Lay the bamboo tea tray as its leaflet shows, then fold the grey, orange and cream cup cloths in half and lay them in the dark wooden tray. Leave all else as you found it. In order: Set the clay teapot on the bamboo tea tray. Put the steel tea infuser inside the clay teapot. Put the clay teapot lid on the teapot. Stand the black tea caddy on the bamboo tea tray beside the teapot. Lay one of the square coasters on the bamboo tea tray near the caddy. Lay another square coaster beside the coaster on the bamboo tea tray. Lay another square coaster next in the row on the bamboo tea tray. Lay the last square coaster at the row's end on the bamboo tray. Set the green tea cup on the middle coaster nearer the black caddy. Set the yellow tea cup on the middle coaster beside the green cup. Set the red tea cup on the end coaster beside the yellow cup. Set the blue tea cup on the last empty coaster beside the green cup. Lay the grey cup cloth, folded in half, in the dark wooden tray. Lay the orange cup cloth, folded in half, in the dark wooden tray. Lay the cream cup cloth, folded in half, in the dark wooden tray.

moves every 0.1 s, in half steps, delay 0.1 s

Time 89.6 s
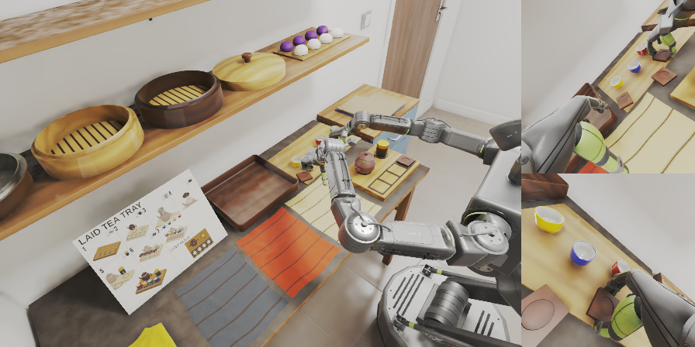C541 R566733541500600500429500571051t515513625i523579625m506579625r491540560l479540554e659697512 L530701466500600501547501412096t515512623i524394624m507394626r490460566l478461559e546670369

R507474499
R509456500t500518497r499501499l500501498
R512442500
R513426498
R519420495r500501499l500501499
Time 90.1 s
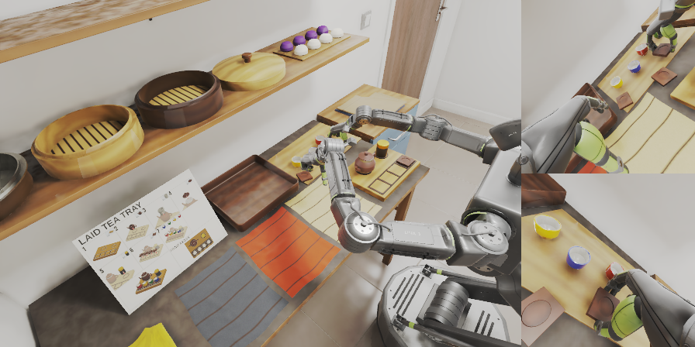C541 R568725541500600500429500571051t515513624i523579625m506579625r490541557l479541552e660694513 L530701466500600500547501412096t515512623i524394624m507394626r490460566l478461559e546670369

R532426484
R547438469e533478519
R561462454501502498500r500502499e547490522
R568482444499502497500
R570494441
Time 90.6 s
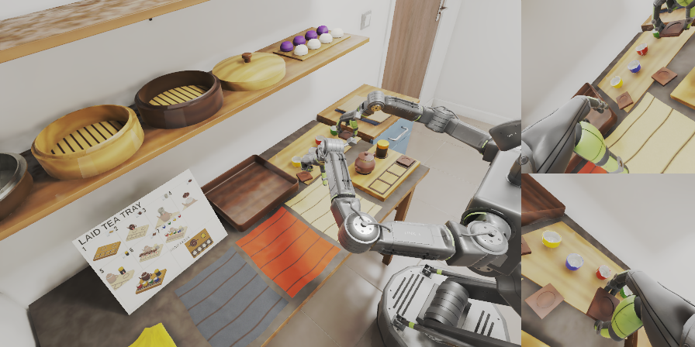C541 R578708535500600501430499571051t515513624i523579625m506579625r490542556l478542551e668688518 L530701466500600500547501412096t515512623i524394624m507394626r490460566l478461559e546670369

R570498441498502499500
R570498441
R568498440
R568498440
R568498440498502499500e537500507
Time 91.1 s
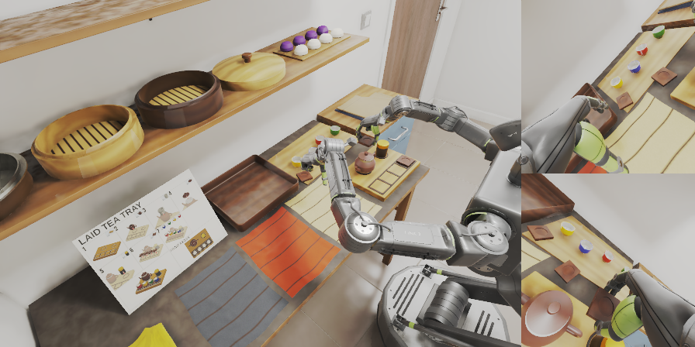C541 R596707519500600501431499572051t515513624i523579625m506579625r490543556l478542551e681691522 L530701466500600500547501412096t515512623i524394624m507394626r490460566l478461559e546670369

R568498440e542484508
R568500440e548464509
R568504440499502497500e544460507 Le501502503
R567514443498502496500e541468505
R551534455e536488502
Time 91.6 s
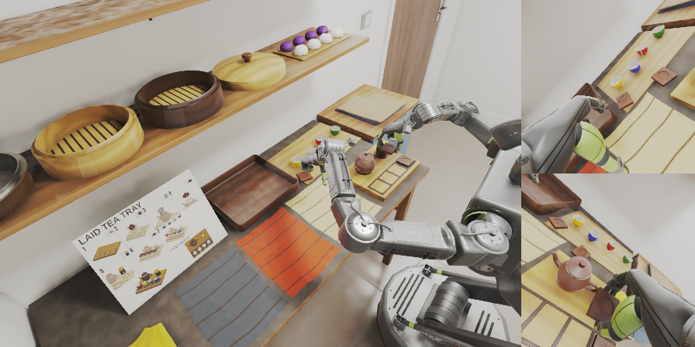C541 R615707503500600501432499573051t515513624i523579625m506579625r490543556l478542551e693685524 L530701466500600500547500412096t515512623i524394624m507394626r490460566l478461559e546670369

R532558468
R517566482
R508558491
R503544495
R502530497
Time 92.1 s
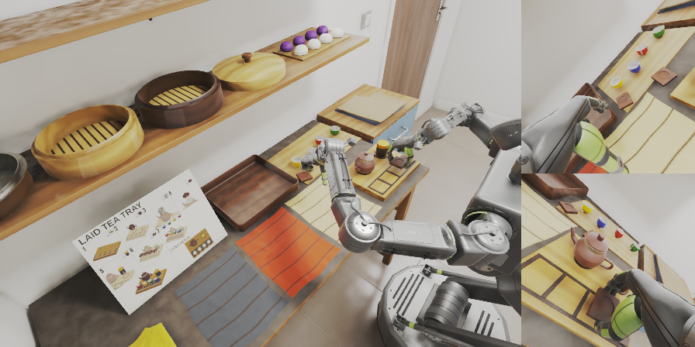C541 R623721496501600500432500573051t515513624i523579625m506579625r490543556l478542551e699689523 L530701466500600500547501412096t515512623i524394624m507394626r490460566l478461559e546669369

R502514497
R501502498
hold
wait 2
R501500498
R499504497500502500500
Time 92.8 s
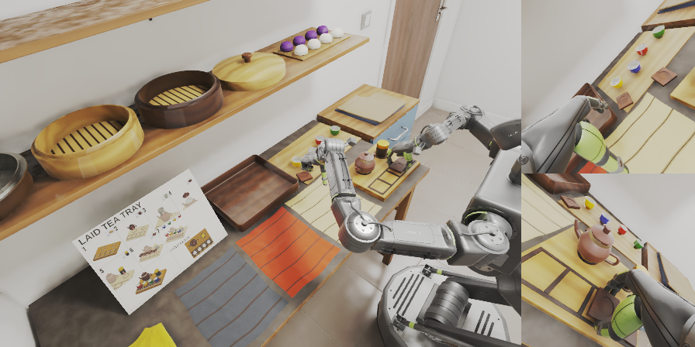C541 R623725495501600500432500573051t515513624i523579625m506579625r490543556l478542551e700691523 L530701466500600500547501412096t515512623i524394624m507394626r490460566l478461559e546669369

R500504496t502518497
R501504498
R501504498
R501504498
R501504498
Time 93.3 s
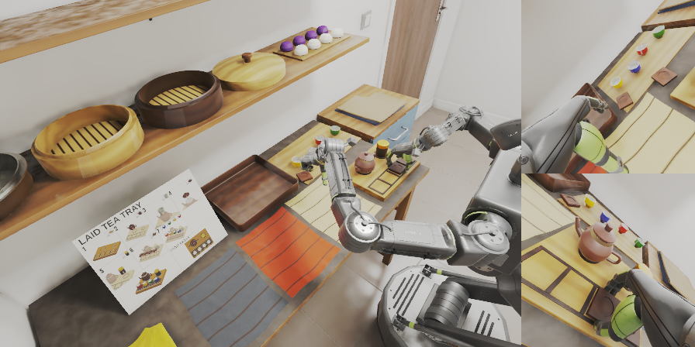C541 R623727495501600500433500574051t515513624i523579625m506579625r490543556l478542551e700692523 L530701466500600500547501412096t515512623i524394624m507394626r490460566l478461559e546669369

R501498498
hold
hold
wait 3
Rt500518498i500492499m500492499
Rt500508499i500496499m500496499
